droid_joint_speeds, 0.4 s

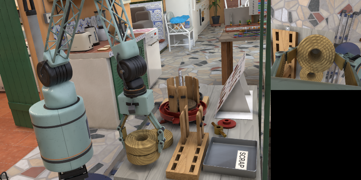R joints 63 35 128 1 18 -114, 299 -522 86, 0 1 -100, -76 65 0, 139. Torso joints 42. Base. Camera 13 -1497 690, 27 91 -33, 94 -32 -13

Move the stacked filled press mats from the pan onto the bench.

[0.00, 0.00, 0.00, 0.00, -0.01, 0.00, 0.27, 0.000, 0.000, 0.000, 0.000]
